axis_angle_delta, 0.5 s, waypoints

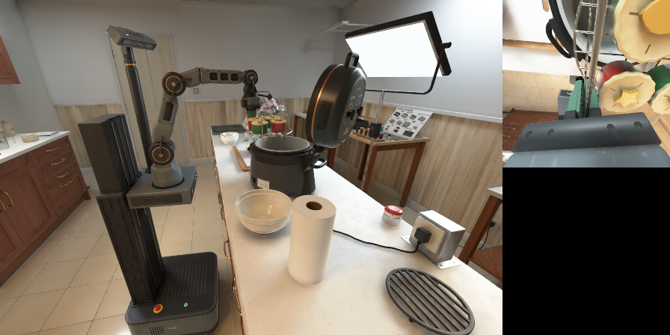R 504 59 355, 5 2 -100, 34 -94 0, 4. Base. Camera 355 -1008 545, 12 91 -40, 99 -14 -1

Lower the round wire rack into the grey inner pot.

position: 7.1 2.2 -1.7; rotation: -0.77 -0.63 -0.03 1.8; gripper: 0.0
base: 0.0 0.0 0.0
